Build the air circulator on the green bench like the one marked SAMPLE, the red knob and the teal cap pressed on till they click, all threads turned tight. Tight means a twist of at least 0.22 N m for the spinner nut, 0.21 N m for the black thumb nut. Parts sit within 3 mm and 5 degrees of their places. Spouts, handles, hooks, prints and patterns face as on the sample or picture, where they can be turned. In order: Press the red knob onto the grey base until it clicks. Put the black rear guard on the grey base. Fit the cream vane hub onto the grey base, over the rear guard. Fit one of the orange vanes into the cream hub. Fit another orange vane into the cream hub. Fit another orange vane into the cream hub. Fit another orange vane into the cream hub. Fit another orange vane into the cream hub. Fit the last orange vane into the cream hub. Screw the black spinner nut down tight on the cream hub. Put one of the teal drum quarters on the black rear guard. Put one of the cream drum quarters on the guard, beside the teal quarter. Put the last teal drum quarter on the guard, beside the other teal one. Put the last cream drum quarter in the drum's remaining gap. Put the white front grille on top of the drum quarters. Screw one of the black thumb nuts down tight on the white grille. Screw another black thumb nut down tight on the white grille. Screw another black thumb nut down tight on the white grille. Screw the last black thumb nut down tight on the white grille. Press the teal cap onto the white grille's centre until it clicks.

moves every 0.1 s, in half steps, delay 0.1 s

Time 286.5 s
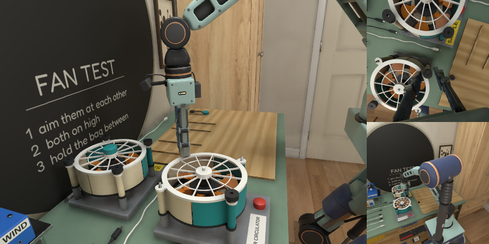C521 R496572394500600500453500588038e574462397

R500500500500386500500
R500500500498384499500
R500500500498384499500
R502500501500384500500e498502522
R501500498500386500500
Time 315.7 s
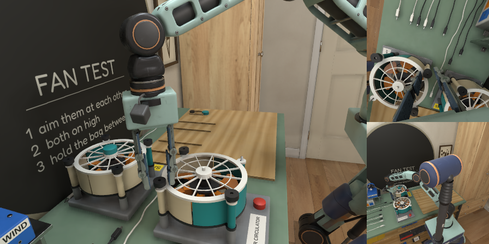C521 R483571358500600501405500468038e561477389

hold
hold
hold
hold
hold
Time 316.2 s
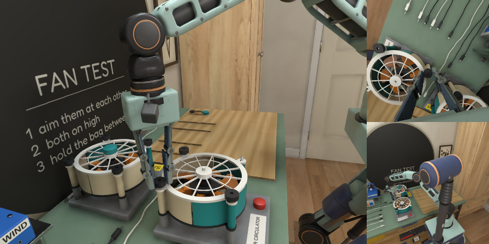C521 R483571358500600501408501460026e561477389

hold
R500500500500518500500
R500500500500540500500
R500500500500570500500
R500500500500596500500
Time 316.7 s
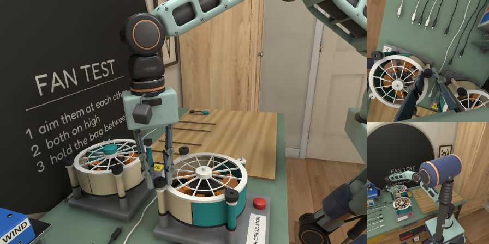C521 R483571358501600500400501500026e561477387

R498500499500608500500
R498500499502610501500
R498500499502610501500
R498500499500612500500
R498500499502612501500
